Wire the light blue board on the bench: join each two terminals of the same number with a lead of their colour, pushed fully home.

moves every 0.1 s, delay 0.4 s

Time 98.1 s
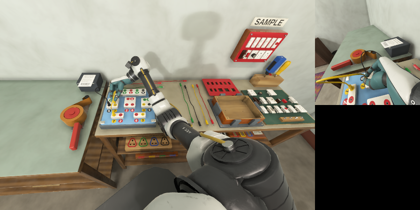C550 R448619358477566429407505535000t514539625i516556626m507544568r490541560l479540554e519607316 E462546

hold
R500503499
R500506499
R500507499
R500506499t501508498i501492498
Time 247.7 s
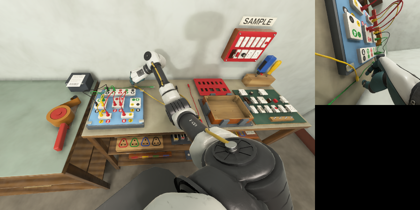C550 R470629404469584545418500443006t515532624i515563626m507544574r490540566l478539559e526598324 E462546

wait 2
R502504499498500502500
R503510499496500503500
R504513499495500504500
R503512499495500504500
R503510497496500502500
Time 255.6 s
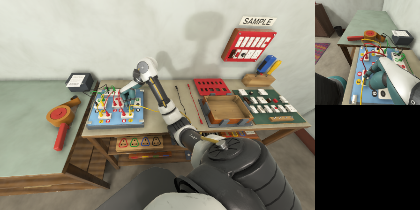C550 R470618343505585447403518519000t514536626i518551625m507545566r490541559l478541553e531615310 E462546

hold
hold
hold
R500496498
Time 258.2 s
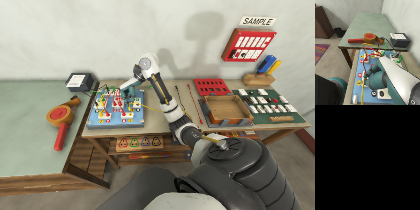C550 R471613343504585448403516520000t514536626i518551625m507545566r490541559l478541553e532613312 E462546

hold
hold
hold
R500496499
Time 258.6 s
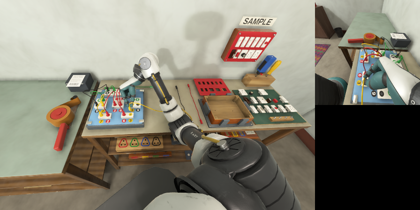C550 R470613343504585447403516519000t514536626i518551625m507545566r490541559l478541553e532613312 E462546

R500494499
R500492499500500501500
R500492498
hold
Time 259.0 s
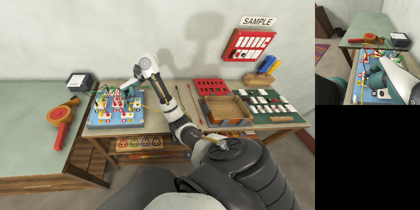C550 R471613343504585447403516519000t514536626i518551625m507545566r490541559l478541553e532613312 E462546

hold
R500498499
hold
hold
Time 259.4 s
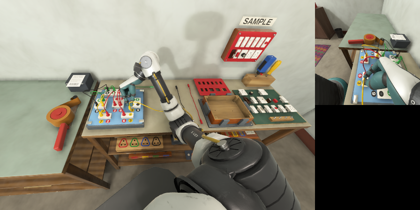C550 R471610343503585447403515519000t514536626i518551625m507545566r490541559l478541553e532612313 E462546

R500500498
hold
hold
R499498499
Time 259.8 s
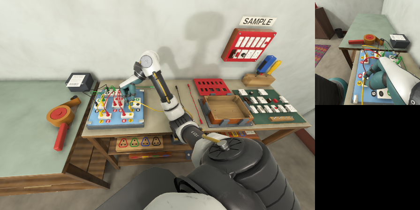C550 R471610343503585447403515519000t514536626i518551625m507545566r490541559l478541553e533612313 E462546

hold
hold
hold
R500496499
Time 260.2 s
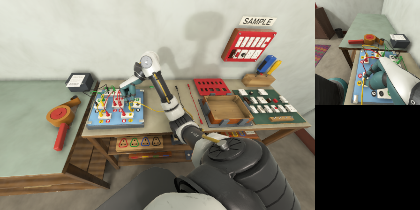C550 R471610343503585447403515519000t514536626i518551625m507545566r490541559l478541553e533612313 E462546

R501494499500501500500
R501492498
R500492498
R500494499
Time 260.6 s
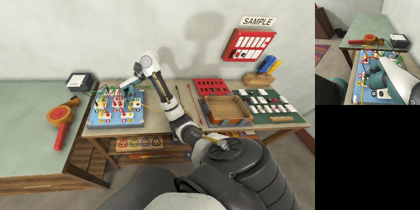C550 R471610343503585447403515519000t514536626i518551625m507545566r490541559l478541553e532612313 E462546

hold
hold
hold
hold
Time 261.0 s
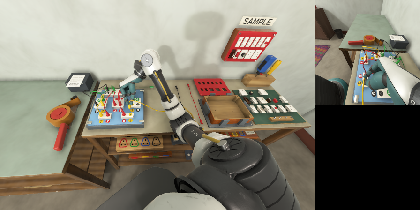C550 R471608343502585447403515520000t514536626i518551625m507545566r490541559l478541553e533611314 E462546

R500499498
R499500498
hold
hold
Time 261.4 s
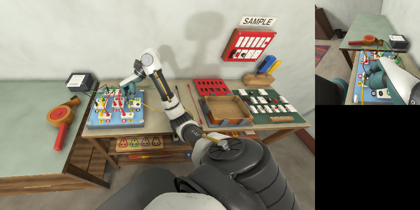C550 R471608343502585447403515520000t514536626i518551625m507545566r490541559l478541553e533611314 E462546

R500498499
hold
hold
R500496499
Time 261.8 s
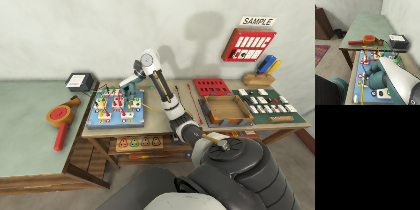C550 R471608343502585447403515520000t514536626i518551625m507545566r490541559l478541553e533611314 E462546

R500494499
R500492498500500501500
R501492498
hold
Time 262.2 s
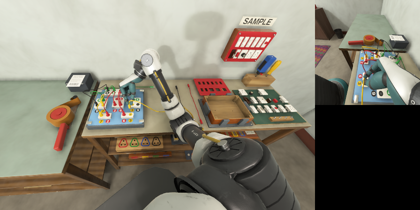C550 R471608343502585447403515520000t514536626i518551625m507545566r490541559l478541553e533611314 E462546

R500497499
hold
hold
hold
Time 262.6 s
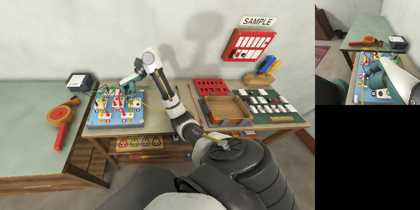C550 R471606343502585447403515520000t514536626i518551625m507545566r490541559l478541553e534610315 E462546

hold
R499498498
hold
hold
hold
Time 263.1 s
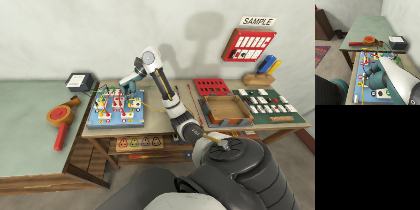C550 R471606343502585447403515520000t514536626i518551625m507545566r490541559l478541553e534610315 E462546

hold
hold
R500499498
hold
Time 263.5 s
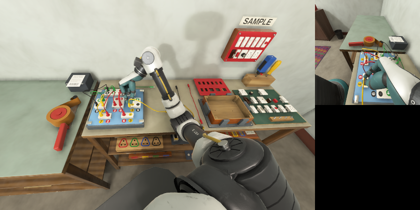C550 R471606343502585447403515520000t514536626i518551625m507545566r490541559l478541553e533610315 E462546

R500499499
hold
hold
hold
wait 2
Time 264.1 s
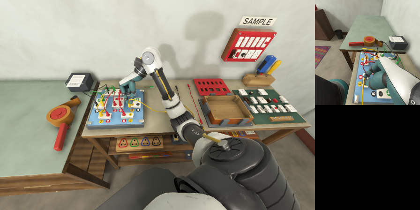C550 R471606343502585447403515520000t514536626i518551625m507545566r490541559l478541553e533610315 E462546

R500499498
hold
hold
R500498499
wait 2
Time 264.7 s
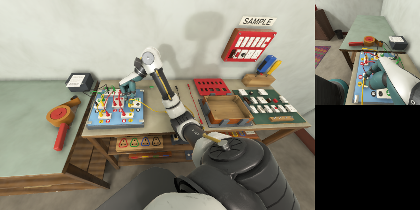C550 R471606343502585447403515520000t514536626i518551625m507545566r490541559l478541553e533610315 E462546

R500496498
R500494498
R500492499
R500492499
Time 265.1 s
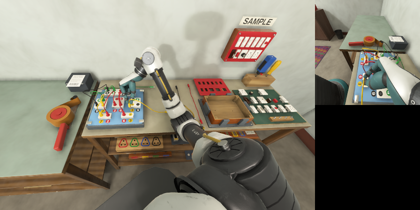C550 R471606343502585447403515520000t514536626i518551625m507545566r490541559l478541553e534610315 E462546

R500494498
hold
hold
R500498499
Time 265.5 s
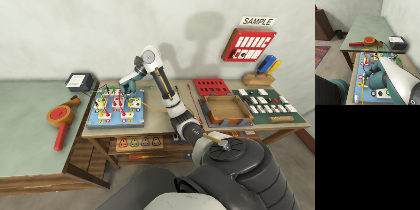C550 R471604343502585447403515520000t514536626i518551625m507545566r490541559l478541553e534610316 E462546

hold
hold
R499498499500501501500
hold
